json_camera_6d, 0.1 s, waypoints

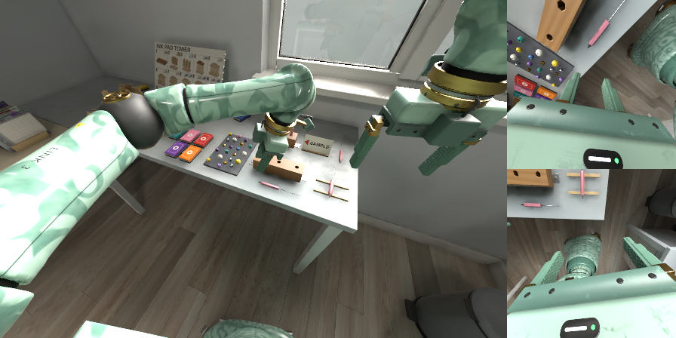R 246 -9 302, 0 67 74, 99 10 -9, 110. L 20 -23 479, -27 61 75, 4 78 -62, 41. Base. Camera 477, 0 -67 -74
{"right": {"position": [0.246, -0.009, 0.302], "rotation": [0.141, -0.736, 0.662, 0.990, 0.104, -0.095], "gripper": 0.110}, "left": {"position": [0.020, -0.023, 0.479], "rotation": [0.961, 0.136, 0.241, 0.044, 0.784, -0.619], "gripper": 0.041}, "base": [0.000, 0.000, 0.000]}

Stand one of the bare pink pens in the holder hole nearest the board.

{"right": {"position": [0.246, -0.009, 0.302], "rotation": [0.141, -0.736, 0.662, 0.990, 0.105, -0.094], "gripper": 0.110}, "left": {"position": [0.040, -0.008, 0.495], "rotation": [0.959, 0.203, 0.197, -0.037, 0.781, -0.624], "gripper": 0.035}, "base": [0.000, 0.000, 0.000]}
